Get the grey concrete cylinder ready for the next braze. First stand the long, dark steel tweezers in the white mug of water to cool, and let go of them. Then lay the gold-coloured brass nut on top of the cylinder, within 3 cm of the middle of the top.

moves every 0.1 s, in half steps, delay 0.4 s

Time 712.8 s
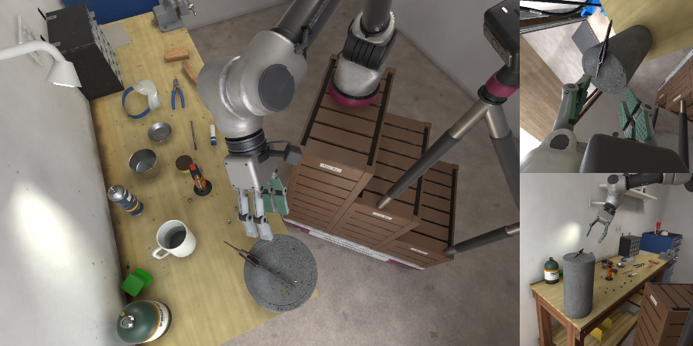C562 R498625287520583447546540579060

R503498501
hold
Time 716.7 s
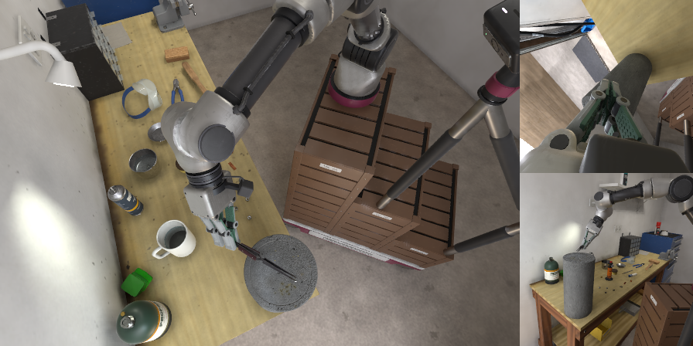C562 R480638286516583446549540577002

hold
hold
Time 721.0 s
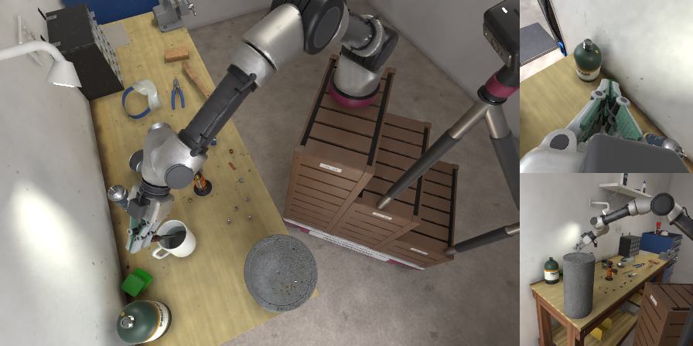C562 R425667289461570440416500555002

R507528507500500500528
R506520506
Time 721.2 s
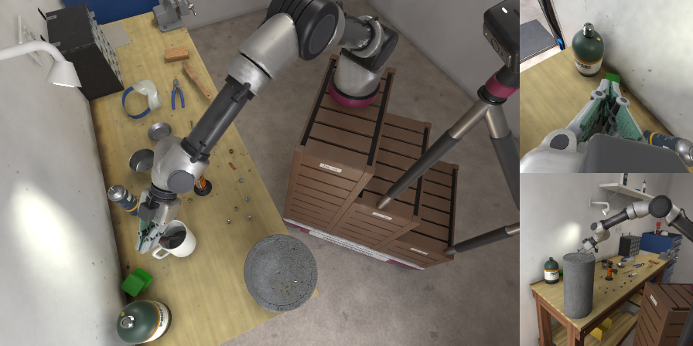C562 R426674290461570440416500555002

R505516504
R505508504
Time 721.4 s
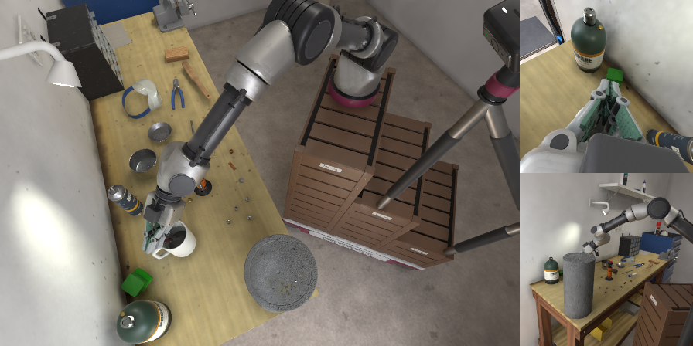C562 R427680291461570441416500555002

hold
hold
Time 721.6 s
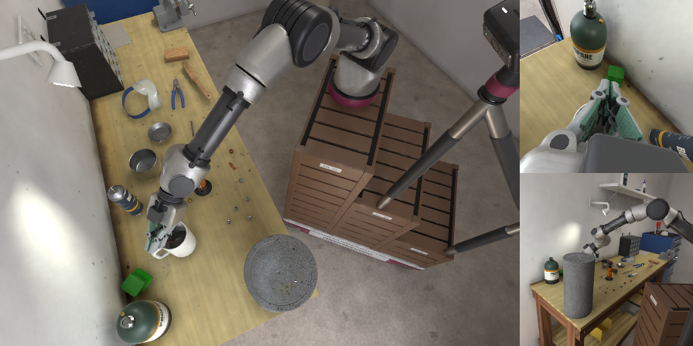C562 R427683292461570440417500555002

hold
hold
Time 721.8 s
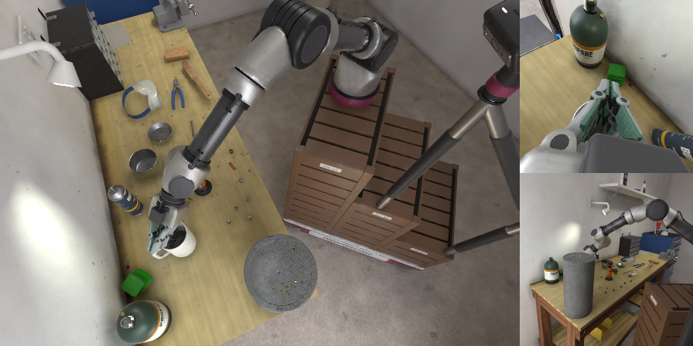C562 R428685292461570441416500555006

hold
R507484510
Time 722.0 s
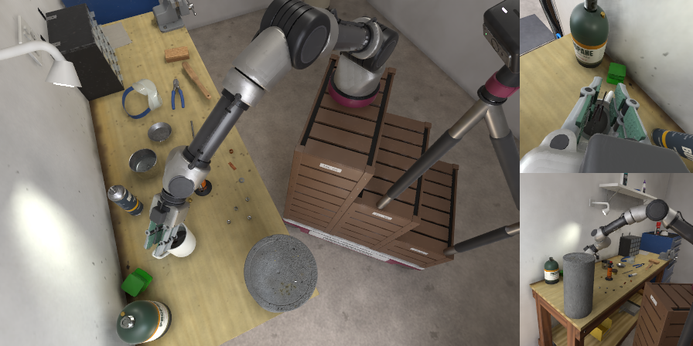C562 R428685293461570441416500555030

R513468520
R523448535
R531440549
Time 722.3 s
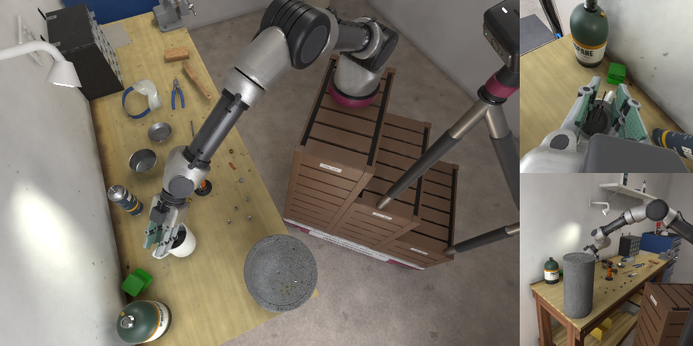C562 R428685293461570441416500555030

R530446561508496497500
R522462567519490493500
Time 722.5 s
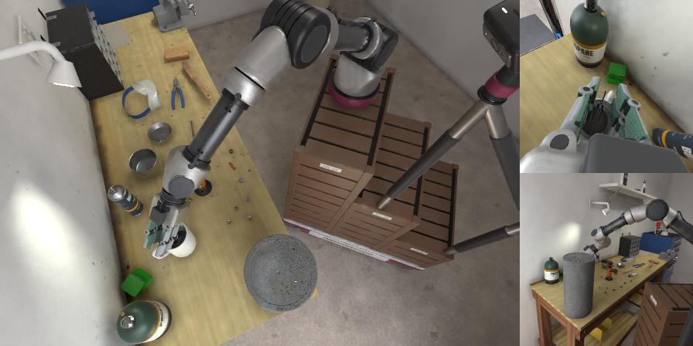C562 R428683294461570440416500555030

R511484565526486488500
R501500561529484486500
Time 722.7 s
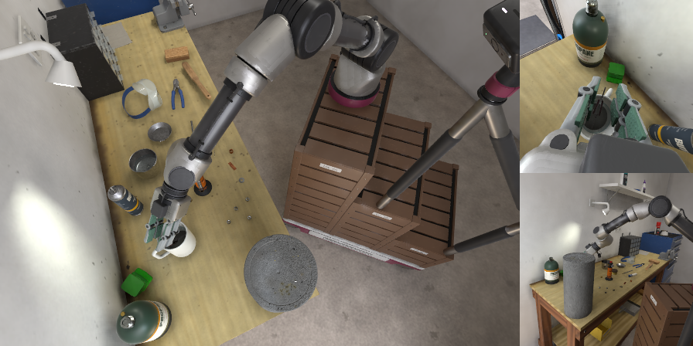C562 R431678298461570440416500555030

R496512557532484487500
R495520555535484487500
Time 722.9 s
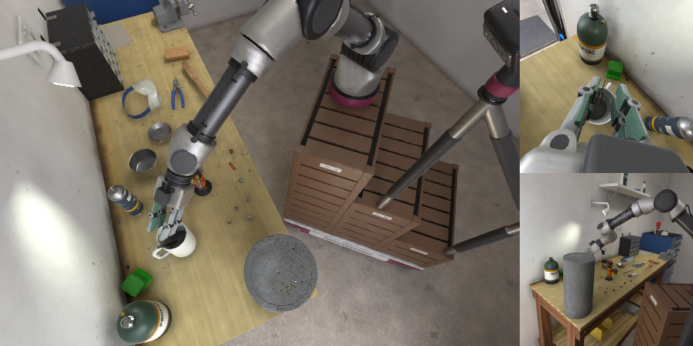C562 R434673304463572442415499553030

R495526551535484487500
R494532549532484487500
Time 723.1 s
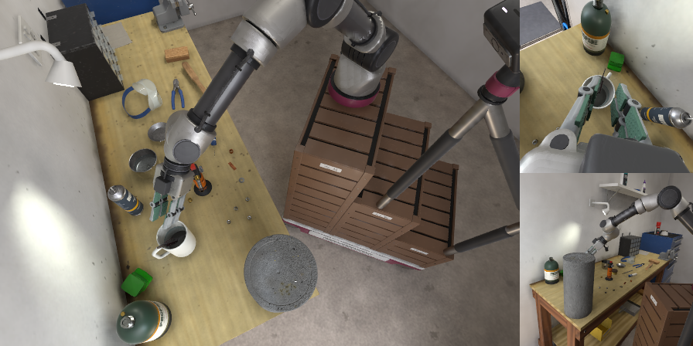C562 R434672309468578446413498550030

R493538545532484487500
R494542542532484487500
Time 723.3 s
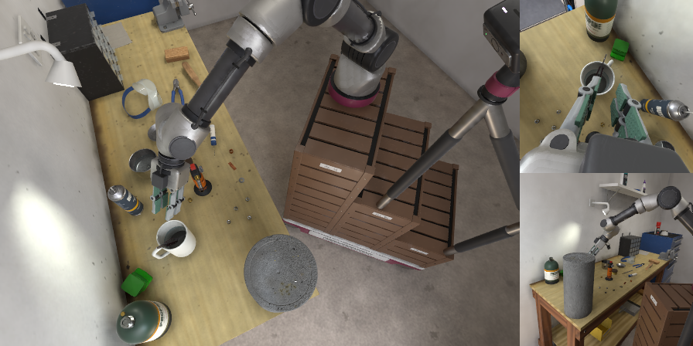C562 R434674317476586455409497542030

R494546535532484487500
R495548529532484487500
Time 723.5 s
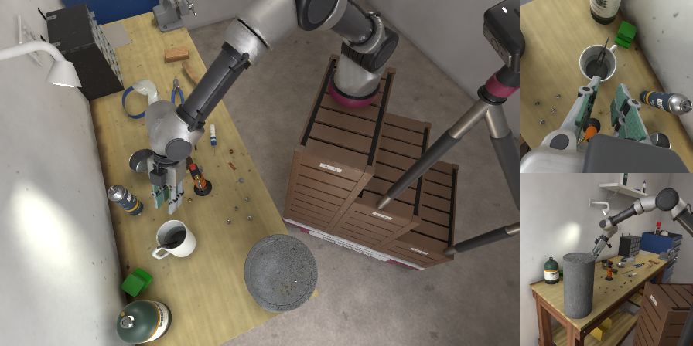C562 R433676321481591462408497538030

R498550523531484489500
R499548517527486490500
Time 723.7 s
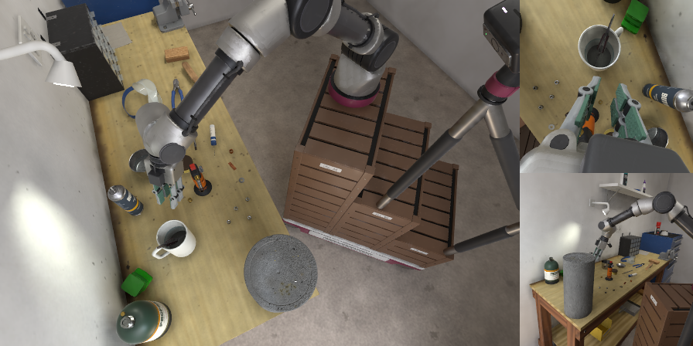C562 R432681326490596474405498531030

R499542510519492493500
R500532504509496496500
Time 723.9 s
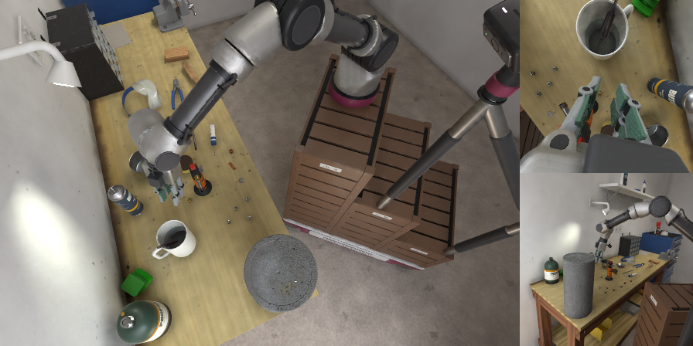C562 R431686330496599485403500525030

R501516502504498500500
R502504503
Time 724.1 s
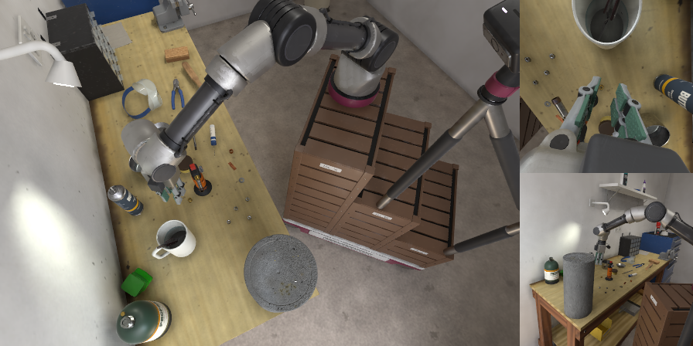C562 R431692332501600495402501519030

R503498501
hold
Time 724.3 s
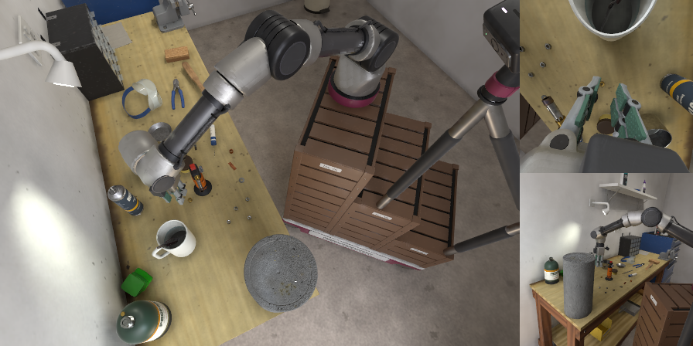C562 R431695333503600501402503517030

hold
hold
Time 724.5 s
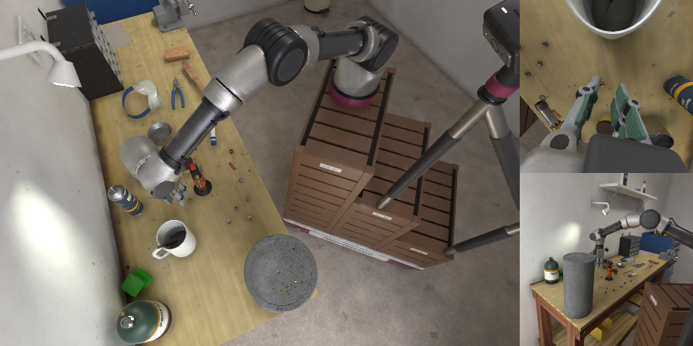C562 R431698333504600502401503516030

R505510504
R508528505500502500500
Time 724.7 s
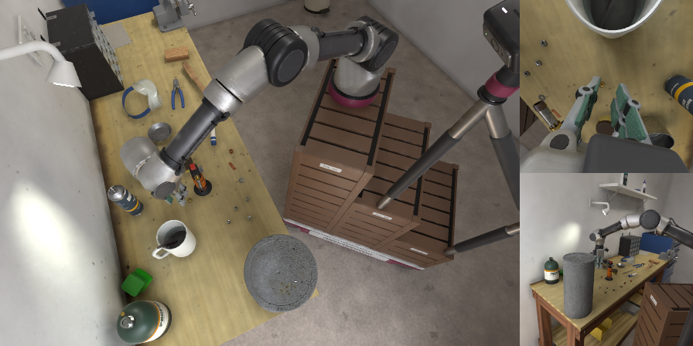C562 R431698333503600503401503516030

R510548505500504500500
R512556504498504501500
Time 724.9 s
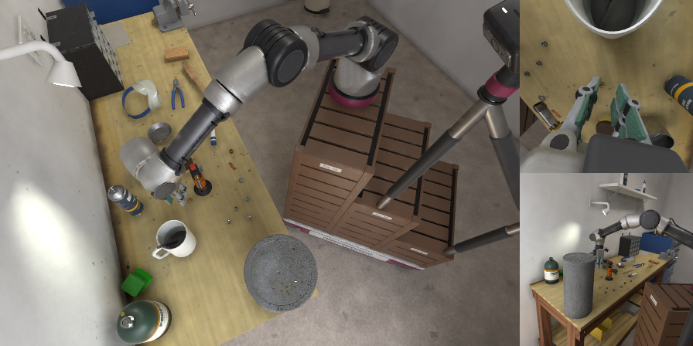C562 R431698333503600503401503516030

R510558505498504501500
R507548503
